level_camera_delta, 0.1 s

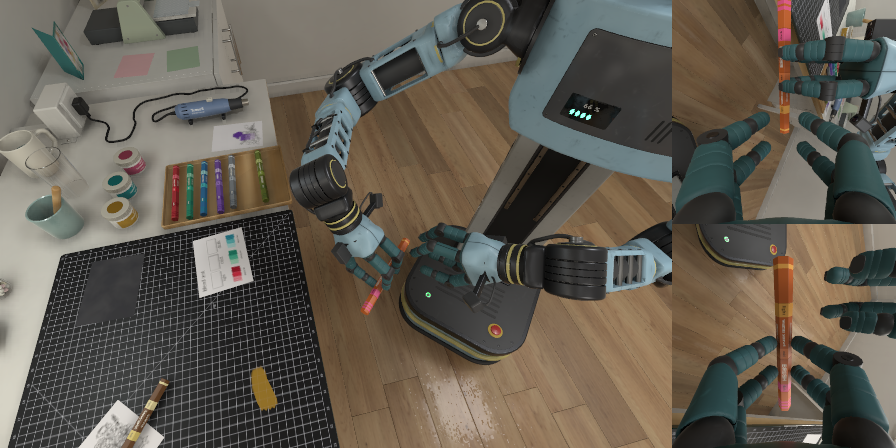R 74 550 263, 49 82 -30, 69 -57 -44, 14, tips 19 -15 131, 19 15 131, -19 15 131, -19 -15 131. L 152 523 290, -69 57 44, -48 -82 31, 29, tips 19 23 131, 19 -23 131, -19 -23 131, -19 23 131. Camera 1378, -2 82 57, 100 2 0

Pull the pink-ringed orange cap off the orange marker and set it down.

R500500500500500500486t500502500i500497499m500497499r500503500 L494505505500500500501t500500500i500500500m500500500r500500500
